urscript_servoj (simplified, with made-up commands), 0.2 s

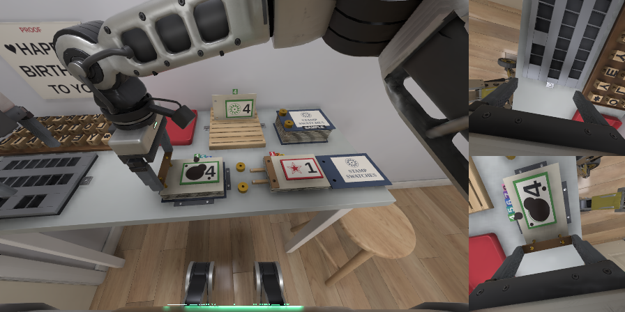R joints 116 -16 -104 79 -60 76 -6, 331 157 71, 0 0 -100, -100 -8 0, 96. L joints 102 92 -84 119 -81 105 -57, 313 404 100, 0 0 -100, 100 8 0, 110. Torso joints 251. Base. Head 0 49. Camera 118 0 341, 66 0 -75, 0 -100 0
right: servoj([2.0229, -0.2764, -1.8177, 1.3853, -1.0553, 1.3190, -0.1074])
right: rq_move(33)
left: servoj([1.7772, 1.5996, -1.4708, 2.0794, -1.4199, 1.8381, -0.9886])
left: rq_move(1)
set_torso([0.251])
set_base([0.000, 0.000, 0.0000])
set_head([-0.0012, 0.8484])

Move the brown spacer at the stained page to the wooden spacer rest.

right: servoj([2.0412, -0.2716, -1.7958, 1.3744, -1.0409, 1.3468, -0.1147])
right: rq_move(43)
left: rq_move(0)
set_base([0.000, 0.000, -0.0002])
set_head([-0.0039, 0.8472])
